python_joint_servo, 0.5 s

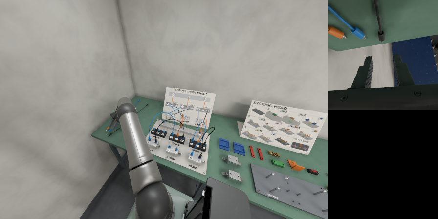R joints 42 68 -2 52 43 91 47, 587 -305 70, 16 75 -64, -98 20 0, 33. Torso joints 506. Base. Head -67 39. Camera -34 72 729, 31 -71 -63, -92 -40 0
arm.servo_j([0.731, 1.189, -0.034, 0.911, 0.745, 1.592, 0.821])
arm.gripper.move(0.033)
torso.move(0.506)
base.move(0.000, 0.000, 0.000)
head.move(-1.161, 0.680)

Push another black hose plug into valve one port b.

arm.servo_j([0.717, 1.207, -0.028, 0.957, 0.754, 1.529, 0.796])
arm.gripper.move(0.026)
